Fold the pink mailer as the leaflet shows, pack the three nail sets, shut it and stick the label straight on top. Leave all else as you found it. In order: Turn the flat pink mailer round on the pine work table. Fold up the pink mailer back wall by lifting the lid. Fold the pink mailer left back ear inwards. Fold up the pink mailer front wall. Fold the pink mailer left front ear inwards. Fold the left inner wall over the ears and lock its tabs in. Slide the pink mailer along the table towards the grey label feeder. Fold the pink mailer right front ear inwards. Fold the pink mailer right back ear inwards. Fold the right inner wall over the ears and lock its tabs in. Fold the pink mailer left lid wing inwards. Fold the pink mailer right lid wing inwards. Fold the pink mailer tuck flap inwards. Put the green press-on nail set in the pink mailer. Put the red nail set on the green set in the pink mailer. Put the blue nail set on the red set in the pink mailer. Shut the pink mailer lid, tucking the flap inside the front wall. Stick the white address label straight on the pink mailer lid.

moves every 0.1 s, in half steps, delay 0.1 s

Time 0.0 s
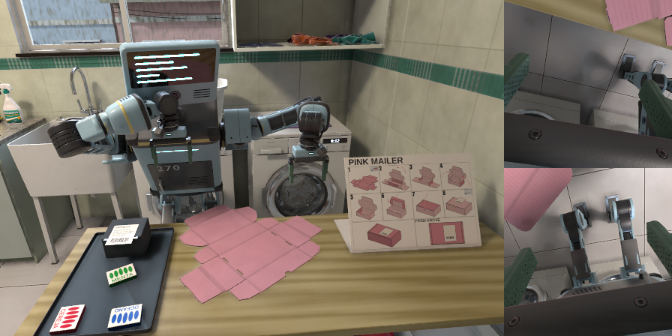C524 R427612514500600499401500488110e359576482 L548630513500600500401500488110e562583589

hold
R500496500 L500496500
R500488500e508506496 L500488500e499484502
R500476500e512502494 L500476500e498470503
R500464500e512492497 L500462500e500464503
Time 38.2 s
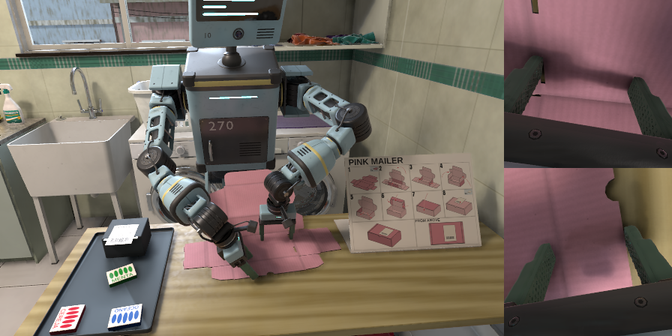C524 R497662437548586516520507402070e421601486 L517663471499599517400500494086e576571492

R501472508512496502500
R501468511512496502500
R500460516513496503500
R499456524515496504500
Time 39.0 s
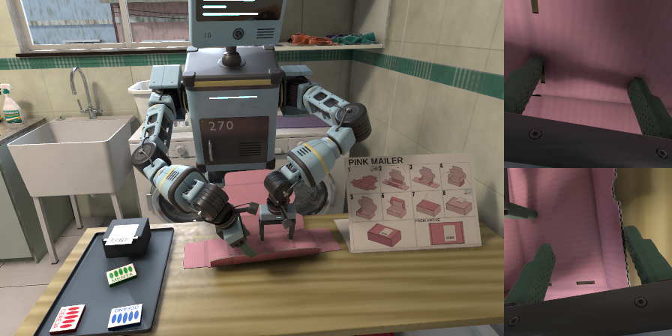C524 R495648446542586530523522405070e417597483 L517663471499599517400500494086e576571492

R487512568495500506500
R488524560493500505500
R490536548495500503500
R493540535496500502500
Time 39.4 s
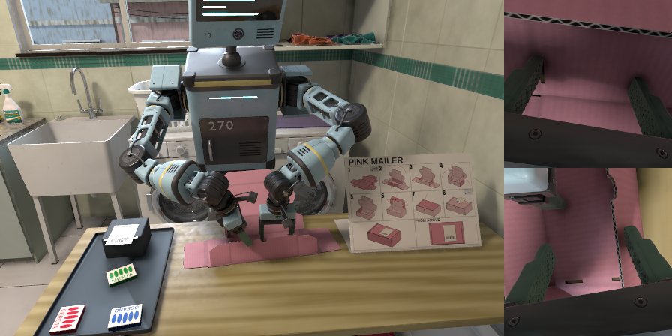C524 R493650459538589525522517404070e406600486 L517663471499599517400500494086e576571492

R495536522
R496528512
R498524506
R498520503
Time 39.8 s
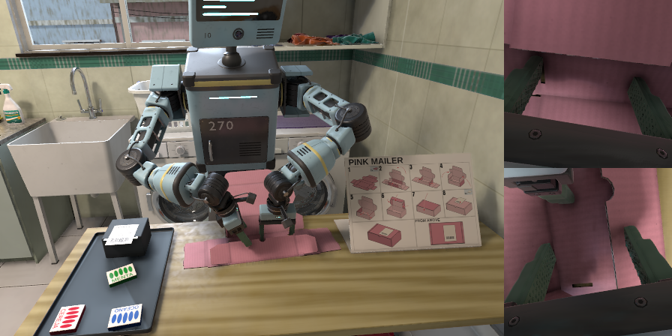C524 R492654463539589522522514403069e403603488 L517663471499599517400500494086e576571492

hold
R497514500
R497496498
R496476492
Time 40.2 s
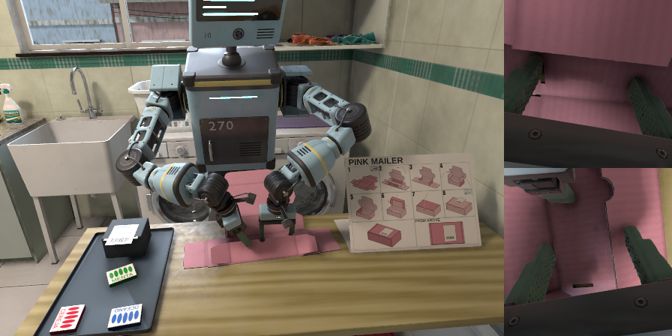C524 R492654463539589522522514403070e402604488 L517663471499599517400500494086e576571492

R495456478
R491446463502500501460
R486456443502500501460
R482474429503500500460
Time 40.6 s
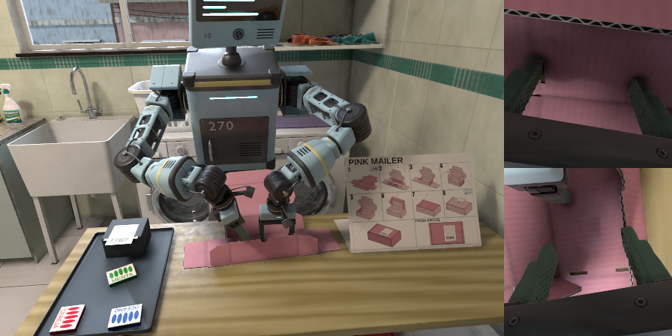C524 R490645458538590523522515404057e403600486 L517663471499599517400500494086e576571492

R477494420501500498460 L503526502
R473506418500502500465
R479516417
R485520419
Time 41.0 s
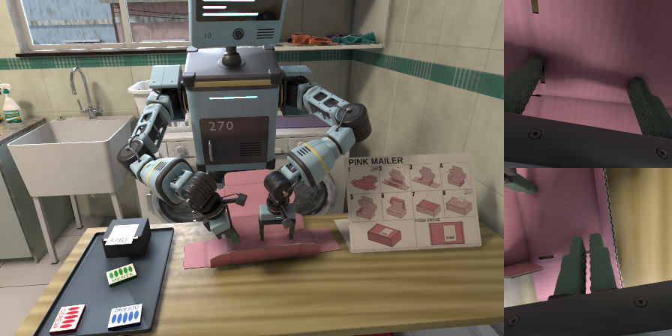C524 R485643441538589524521516404000e407595483 L517663471499599517400500494086e576571492

R491520431
R495520448
R499514469
hold
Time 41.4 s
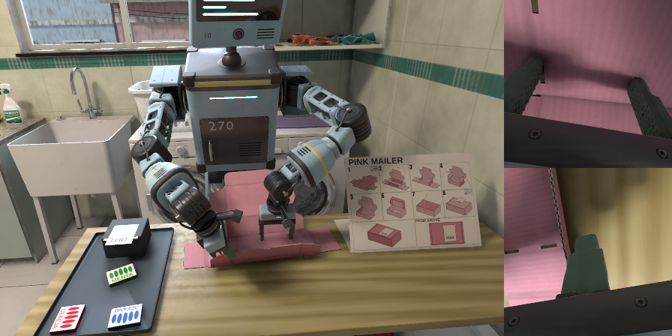C524 R483647429538589524521517404000e420590480 L517663471499599517400500494086e576571492

hold
hold
R495524496499500502500
R488546496498502503500 L503524502
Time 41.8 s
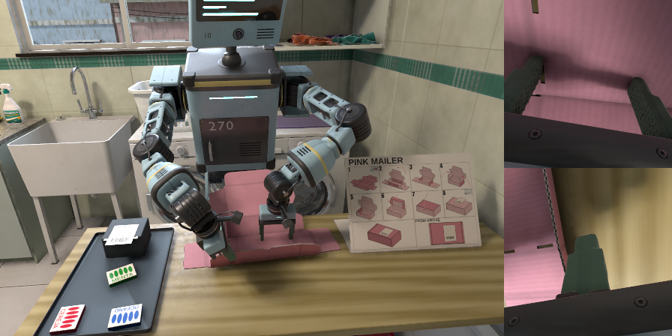C524 R483647428538590523521516404000e421589480 L517663471499599517400500494086e576571492

R480564497496502505500
R471564498495502506500e484520508
R457542506496502505500e448520507
R445510521498502503500e412520512
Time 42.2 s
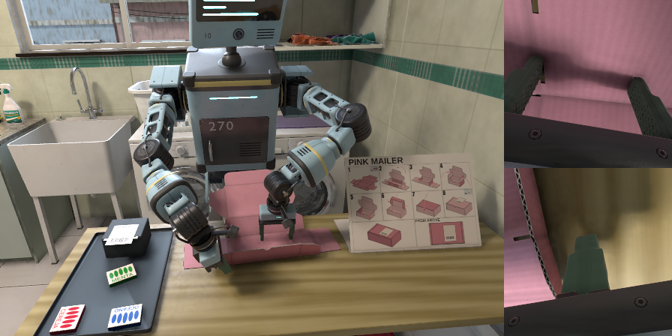C524 R478659428535592520520514403000e420593482 L517663471499599517400500494086e576571492

R448484540497502500500e394516518
R461470556497500500500e395510524
R485468567496500499500e413508523
R516474576494502498500e437508521
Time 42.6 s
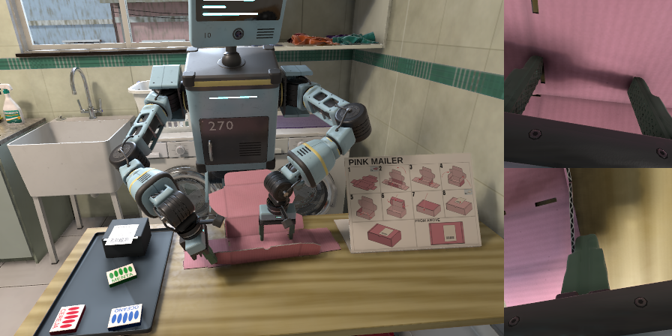C524 R468655438535592517518511402000e400597485 L517663471499599517400500494086e576571492

R548478569491502498500
R573486550491500498500
R582500519491500498500
R578510488494502498500
